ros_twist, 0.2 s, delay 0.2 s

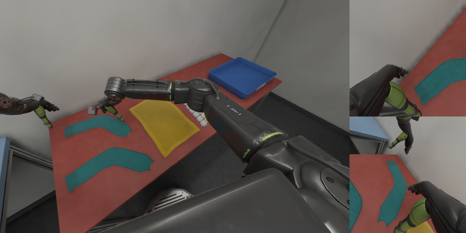R 544 160 149, 2 1 -100, 71 70 2, 96, tips 15 -12 123, 21 106 124, 4 106 125, -13 107 122, -28 104 102. L 625 449 142, -2 1 -100, -100 -6 2, 96, tips 15 12 123, 21 -106 124, 4 -106 125, -13 -107 122, -28 -104 102. Base. Camera 97 -19 609, 59 -19 -78, -30 -96 0

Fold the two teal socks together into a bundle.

right_twist: {linear: {x: -0.001, y: -0.001, z: 0.002}, angular: {x: 0.00, y: 0.00, z: 0.00}}
right_gripper: {position: 0.096}
right_thumb: {thumb_x: 0.000, thumb_y: 0.000, thumb_z: 0.000}
right_index: {index_x: 0.000, index_y: 0.000, index_z: 0.000}
right_middle: {middle_x: 0.000, middle_y: 0.000, middle_z: 0.000}
right_ring: {ring_x: 0.000, ring_y: 0.000, ring_z: 0.000}
right_little: {little_x: 0.000, little_y: 0.000, little_z: 0.000}
left_twist: {linear: {x: 0.000, y: 0.000, z: 0.000}, angular: {x: 0.00, y: 0.00, z: 0.00}}
left_gripper: {position: 0.096}
left_thumb: {thumb_x: 0.000, thumb_y: 0.000, thumb_z: 0.000}
left_index: {index_x: 0.000, index_y: 0.000, index_z: 0.000}
left_middle: {middle_x: 0.000, middle_y: 0.000, middle_z: 0.000}
left_ring: {ring_x: 0.000, ring_y: 0.000, ring_z: 0.000}
left_little: {little_x: 0.000, little_y: 0.000, little_z: 0.000}
cmd_vel: {linear: {x: 0.000, y: 0.000}, angular: {z: 0.00}}
